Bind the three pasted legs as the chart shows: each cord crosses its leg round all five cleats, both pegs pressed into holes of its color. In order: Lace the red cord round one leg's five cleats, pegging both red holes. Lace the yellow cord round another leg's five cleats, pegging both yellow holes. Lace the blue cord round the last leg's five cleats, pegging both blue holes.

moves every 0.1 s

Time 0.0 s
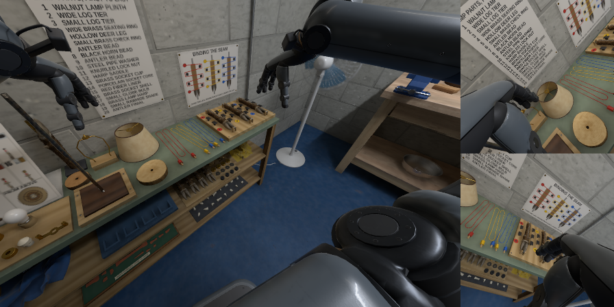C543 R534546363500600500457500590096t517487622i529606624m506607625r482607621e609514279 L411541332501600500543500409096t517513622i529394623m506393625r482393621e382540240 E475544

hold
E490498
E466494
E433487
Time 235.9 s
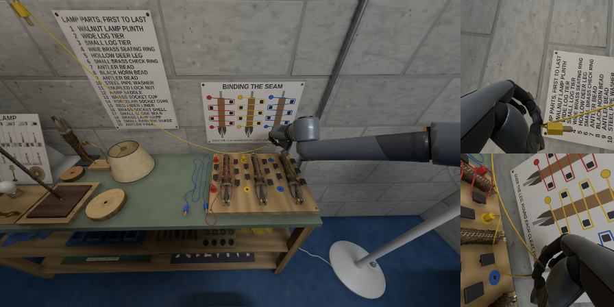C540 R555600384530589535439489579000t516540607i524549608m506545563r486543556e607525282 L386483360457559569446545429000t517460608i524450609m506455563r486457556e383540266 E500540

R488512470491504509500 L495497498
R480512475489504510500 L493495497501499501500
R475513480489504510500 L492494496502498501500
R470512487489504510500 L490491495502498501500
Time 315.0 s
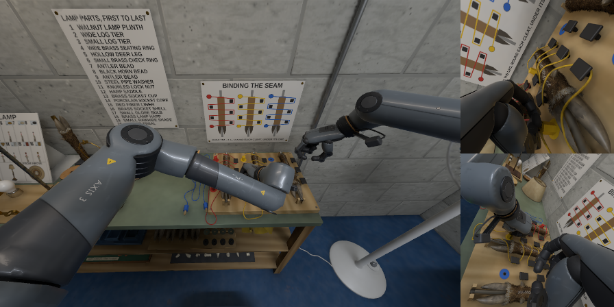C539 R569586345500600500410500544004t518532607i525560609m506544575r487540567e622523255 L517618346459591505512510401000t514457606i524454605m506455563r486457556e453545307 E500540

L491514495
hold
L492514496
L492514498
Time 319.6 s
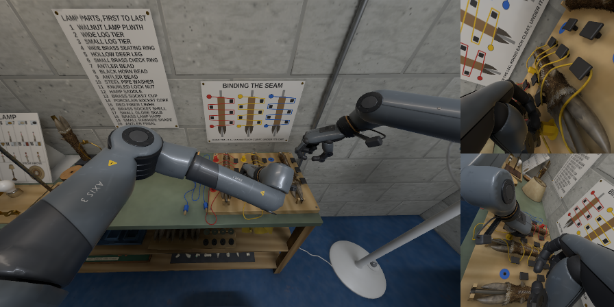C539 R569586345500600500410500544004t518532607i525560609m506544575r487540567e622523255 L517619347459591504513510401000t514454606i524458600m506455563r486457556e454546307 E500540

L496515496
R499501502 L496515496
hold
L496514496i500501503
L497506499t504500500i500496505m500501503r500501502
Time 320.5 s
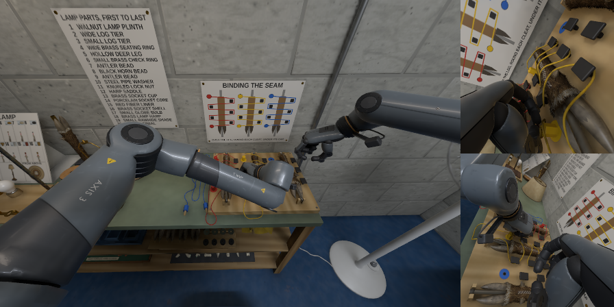C540 R569586345500600500410500544004t518532607i525560609m506544575r487540567e622523255 L516618347458591503512509401000t514465608i525444608m506456571r487459562e454545307 E500540

L501496500t503503500m500500504
R501501500 L502495500i500499500r500500503
L502492499500501500500
L502488498500504499500i500501500
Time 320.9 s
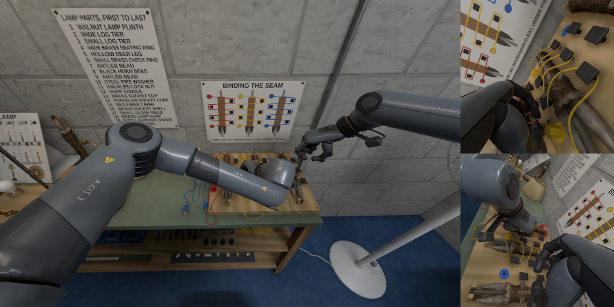C540 R569586345500600500410500544004t518532607i525560609m506544575r487540567e622523255 L517615347458591504511509401004t517468608i525438609m506456575r487460566e454544307 E500540

L502484498499507498500i500501500
L501482499498511496500
L500482500498514495500
L500483500498516494500
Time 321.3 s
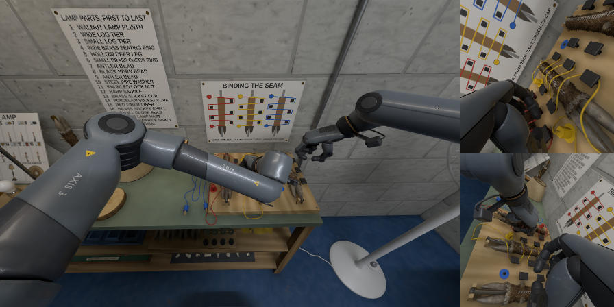C540 R569586345500600500410500544004t518532607i525560609m506544575r487540567e622523255 L518609347463592507499508400004t517468608i525439609m506456575r487459567e446539307 E500540

L500483499498516494500
L499483499498516494500e472487495
R499500500 L499484499498515495500
L499487500498512496500
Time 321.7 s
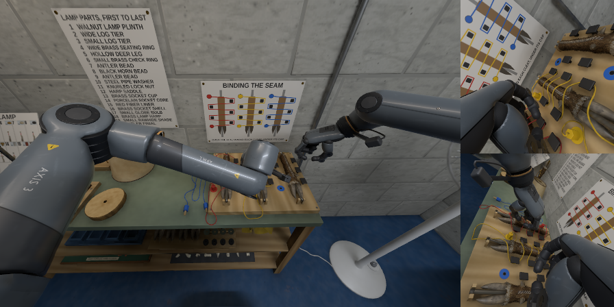C540 R569586345500600500410500544004t518532607i525560609m506544575r487540567e622523255 L518601347474596513473506404003t517468608i525439609m506456575r487459567e435534305 E500540

L500491500499509497500
L500496500499505498500
L500499500
hold
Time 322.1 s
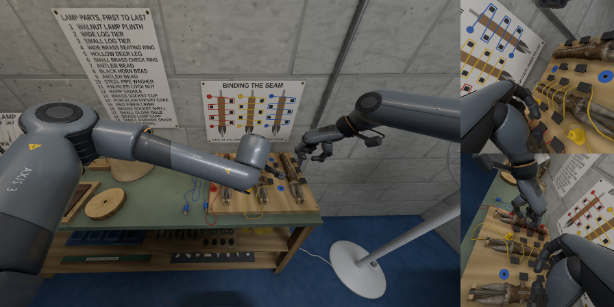C540 R569586345500600500410500544004t518532607i525560609m506544575r487540567e622523255 L518598347478597514465506407003t517468608i525439609m506456575r487459567e431533304 E500540

hold
hold
L498500500500501500500
L488500499498507498500
L477499498496513497500
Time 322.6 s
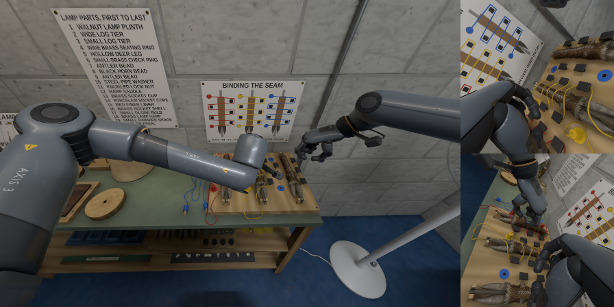C540 R569586345500600500410500544004t518532607i525560609m506544575r487540567e622523255 L516598347479597514461505408003t517468608i525439609m506456575r487459567e427533303 E500540

L471498497495517496500
L471497497494518496500
L472498497494517497500
R501500500 L473498498495517497500e467493477
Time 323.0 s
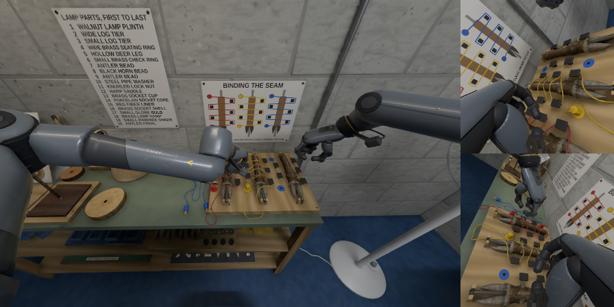C540 R569586345500600500410500544004t518532607i525560609m506544575r487540567e622523255 L504597346487599511439501421003t517468608i525439609m506456575r487459567e409532294 E500540

R501500500 L473498498495517496500e471490476
L472498498494517496500e475491477
L471499497494517497500
L470499497495517497500
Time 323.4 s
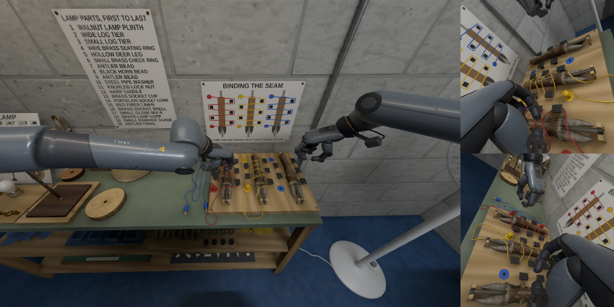C540 R569586345500600500410500544004t518532607i525560609m506544575r487540567e622523255 L494597345494600506422499437003t517468608i525439609m506456575r487459567e398529284 E500540

L467502495496517497500
L463507491497517497500
L460514486499516498500
L458520482500513500500
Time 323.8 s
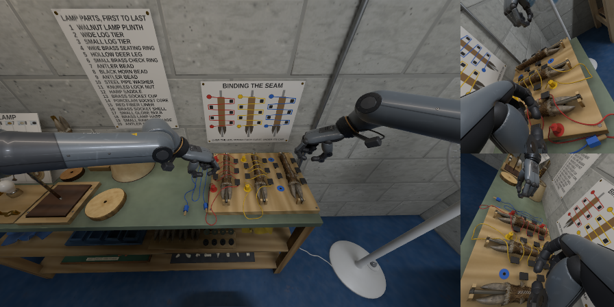C540 R569586345500600500410500544004t518532607i525560609m506544575r487540567e622523255 L477600340500600503408501461003t517468608i525439609m506456575r487459567e389530273 E500540

L461525480501510501500
L466528482501509501500
L477530487501506501500
L488528494501503501500
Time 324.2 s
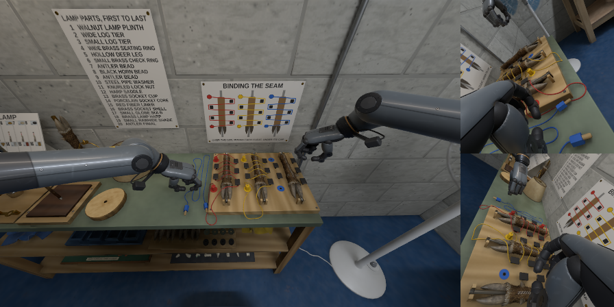C540 R569586345500600500410500544004t518532607i525560609m506544575r487540567e622523255 L462612333500600505404502473003t517468608i525439609m506456575r487459567e383533264 E500540

R501500500 L495522497
L498515499500501500500e501501503
L499508499
hold
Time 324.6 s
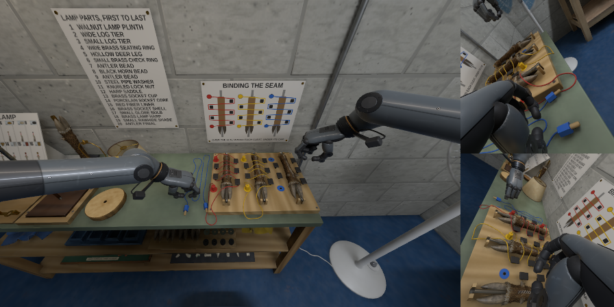C540 R569586345500600500410500544004t518532607i525560609m506544575r487540567e622523255 L461619332500600506403501475003t517468608i525439609m506456575r487459567e383534265 E500540

R499500500 L499500499
hold
hold
Le497507497
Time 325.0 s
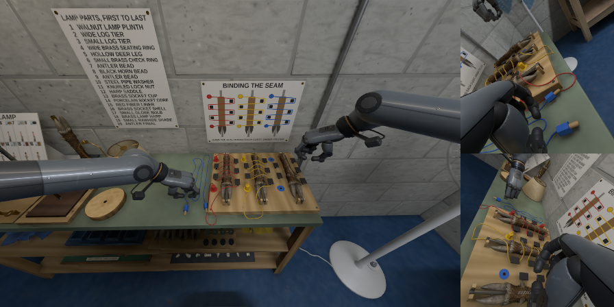C540 R569586345500600500410500544004t518532607i525560609m506544575r487540567e622523255 L461619332500600506403501475003t517468608i525439609m506456575r487459567e383534265 E500540

Le495515495
L500500500e494520494
Le495521495
Le496522495
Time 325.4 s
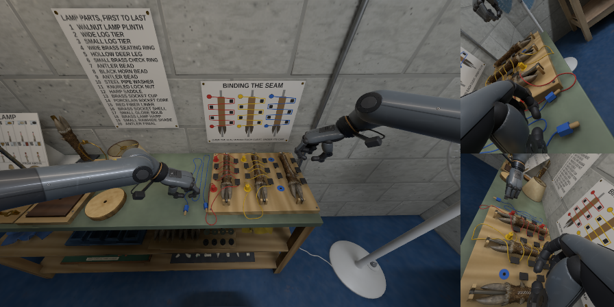C540 R569586345500600500410500544004t518532607i525560609m506544575r487540567e622523255 L461619332500600505403501474003t517468608i525439609m506456575r487459567e381542263 E500540

L501500500e497523496
Re500499499 Le497524495
Re500499500 Le498525494
Le499527494
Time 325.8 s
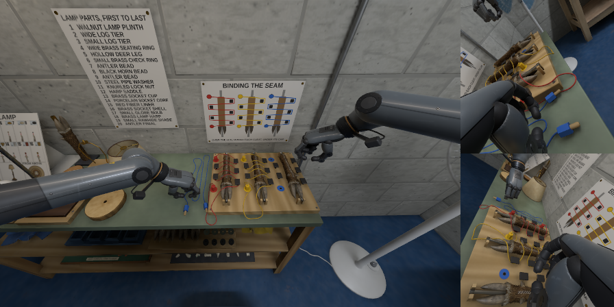C540 R569586345500600500410500544004t518532607i525560609m506544575r487540567e622523255 L461619332500600505403501474003t517468608i525439609m506456575r487459567e380552260 E500540

Le500530493
L501500501e502533494
Le504535494
Le507538493
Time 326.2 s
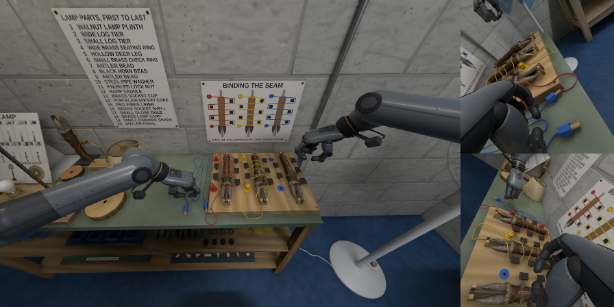C540 R569586345500600500410500544004t518532607i525560609m506544575r487540567e622523255 L461619332500600505403501474003t517468608i525439609m506456575r487459567e380566257 E500540

L500499500e510541492
Le514542493
L501499500501501501500e518543494
L501499501e522543495
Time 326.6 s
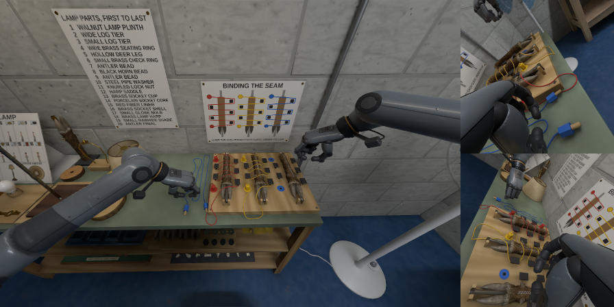C540 R569586345500600500410500544004t518532607i525560609m506544575r487540567e622523255 L461619332500600505403501475003t517468608i525439609m506456575r487459567e386584254 E500540

Le526542496
Le520529497
hold
hold
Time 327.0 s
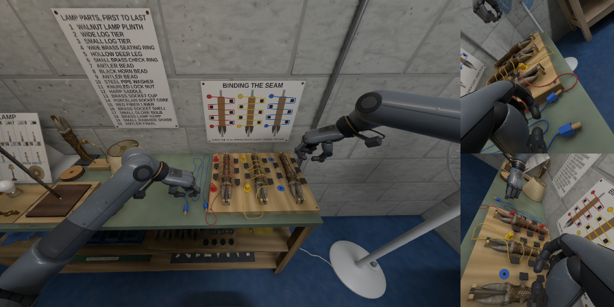C540 R569586345500600500410500544004t518532607i525560609m506544575r487540567e622523255 L461619332500600505403501475003t517468608i525439609m506456575r487459567e394596253 E500540

hold
L499505500500499500500
L498511499
L497518498
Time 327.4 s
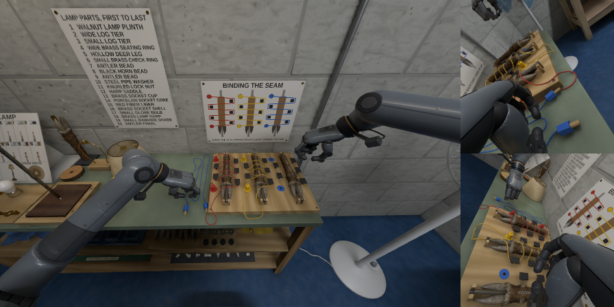C540 R569586345500600500410500544004t518532607i525560609m506544575r487540567e622523255 L460621332500600505403501474003t517468608i525439609m506456575r487459567e394597252 E500540

L497521498
L499518499
L500514500
R501500500 L500511500
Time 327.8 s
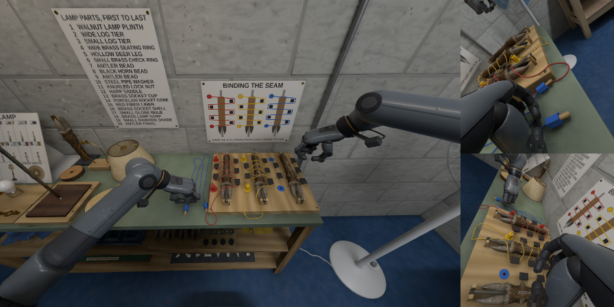C540 R569586345500600500410500544004t518532607i525560609m506544575r487540567e622523255 L459629332500600505403501474003t517468608i525439609m506456575r487459567e394598249 E500540

L500509500
L500506500
R499500500 L499504500
hold
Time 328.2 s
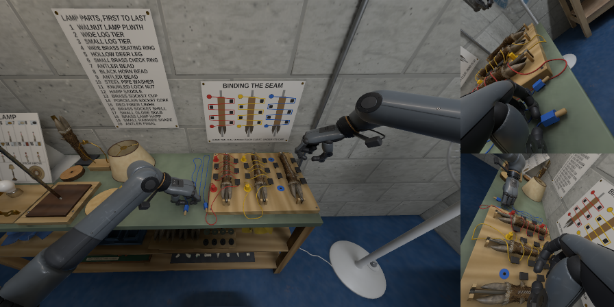C540 R569586345500600500410500544004t518532607i525560609m506544575r487540567e622523255 L459631332500600505403501474003t517468607i525439609m506456575r487459567e395599249 E500540

Lt500501500
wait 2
L499502499t500496501i500504501
L499501499
Li500505500
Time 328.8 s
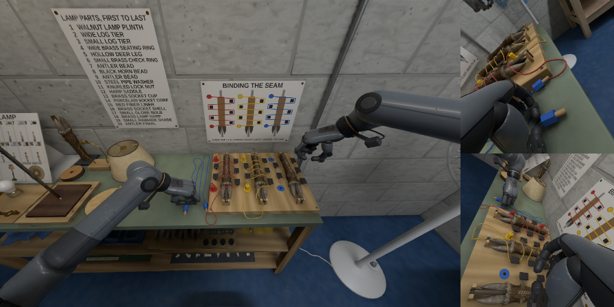C540 R569586345500600500410500544004t518532607i525560609m506544575r487540567e622523255 L459631332500600505403501474000t517465607i525442609m506456575r487459567e394599248 E500540

Lt500497500i500505500
Lt500497500i500505500
L500501500i500505500
Lt500497500i500505500
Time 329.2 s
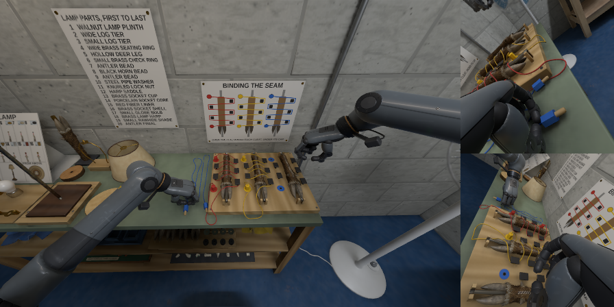C540 R569586345500600500410500544004t518532607i525560609m506544575r487540567e622523255 L459631332500600505403501474000t517462607i524447609m506456575r487459567e394599248 E500540

Lt500497500i500505499
Lt500496500
Rt500496500i501504500 Lt500496500
Rt500491501i501510500 L500500500t500501500i500501500
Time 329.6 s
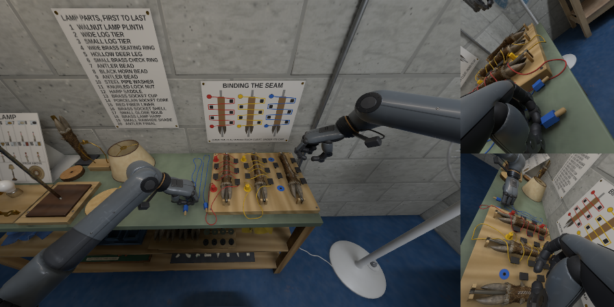C540 R569586345500600500410500544005t518531607i525561609m506544575r487540567e622523255 L459631332500600505403501474000t517461608i524450609m506456575r487459567e394599249 E500540

R501500500t500486500i502515500 L501498501t501498499i500503498m500500499r500500499
Rt500487501i501514500 L501493501m500500497r500500497
Rt500491501 L500487500
Rt500495500 L499480499m500500497r500500497
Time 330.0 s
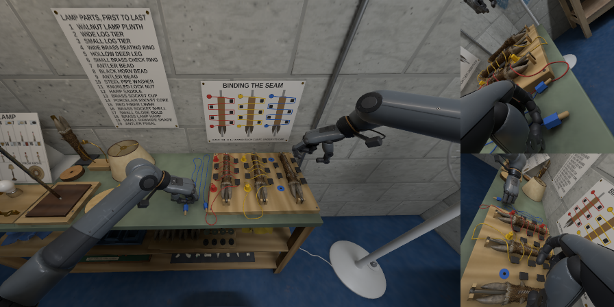C540 R569586345500600500410500544027t517517608i527577609m506544575r487540567e622523255 L459628332500600505403501474000t517461608i524450609m506456573r487459564e394598249 E500540

L500473500501499500500m500500497r500500497
L500463501503496500500m500500497
R499500500 L499456500505493499500
L498453501507492499500e496494502
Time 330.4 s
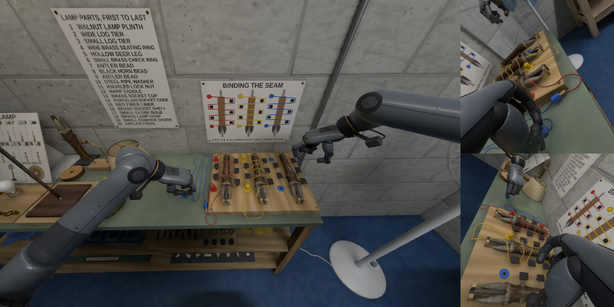C540 R569586345500600500410500544030t517515608i527578609m506544575r487540567e622523255 L459613332500600510405503469000t517461608i524450609m506456569r487459562e392595251 E500540

L496453504507493500500e497494505
L493453509507493500500
L490453514508492499500
L487455518508492499500
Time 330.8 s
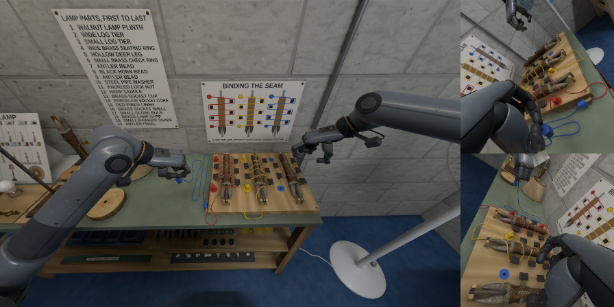C540 R569586345500600500410500544030t517515608i527578609m506544575r487540567e622523255 L456592336499598521409508458000t517461608i524450609m506456569r487459561e391591254 E500540

L485455521508492500500
L484456522507492500500
L485456521507492499500
L485457521508492499500
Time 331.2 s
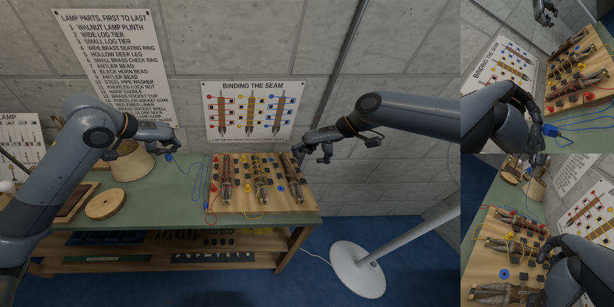C540 R569586345500600500410500544030t517515608i527578609m506544575r487540567e622523255 L450575344497595530414513450000t517461608i524450609m506456569r487459561e390584262 E500540

L484457521508492500500
L484456521508492500500
R497500500500501500500 L485456522508492500500
R489502497500504500500 L485456522508492500500
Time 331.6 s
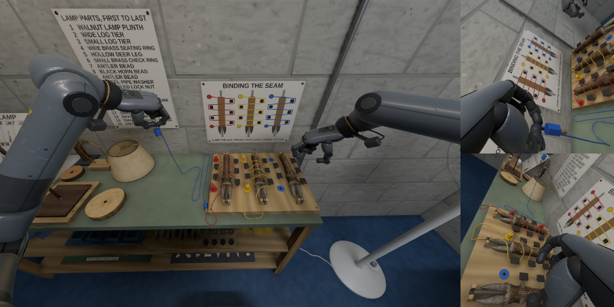C540 R569586345500600500410500544030t517515608i527578609m506544575r487540567e622523255 L443556354493591540421519442000t517461608i524450609m506456569r487459561e389575269 E500540

R478505494500506500500 L485457521508492499500
R467507491501509500500 L484456521508492499500
R459509490502512500500 L484456521509492500500
R456509489502513500500 L484456521509492500500
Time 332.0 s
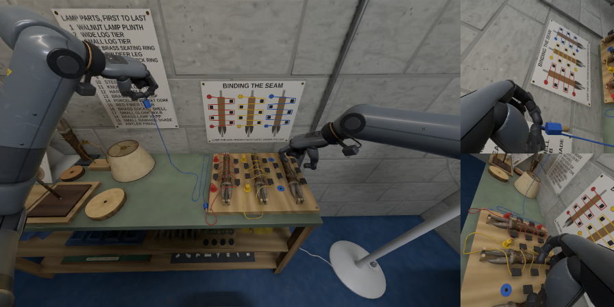C540 R558589342500600501416500554030t517515608i527578609m506544575r487540567e622523255 L436536363488586549429527435000t517461608i524450609m506456569r487459561e391565276 E500540

R455509488502513501500 L485457521508492500500
R455509488503512501500 L485456521508492500500
R455510488503512501500e492499519 L483456520509492500500
R455510489502513501500 L480457517509492500500
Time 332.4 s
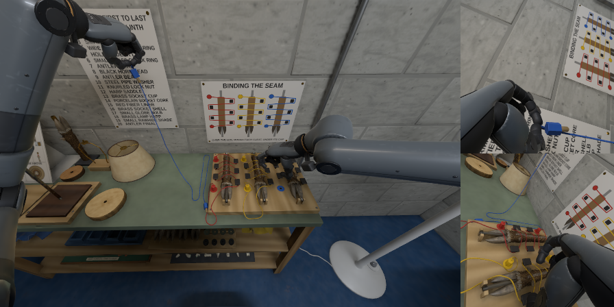C540 R536593336500600504428497570030t517515608i527578609m506544575r487540567e620522261 L428514374481580558438536431000t517461608i524450609m506456569r487459561e394554283 E500540

R455509489502513501500 L475459513509492500500
R455509488502513501500 L468463505508492500500t500498499
R454509488503513501500 L463467498508493501500
R455509489503512501500 L459471493508493502500
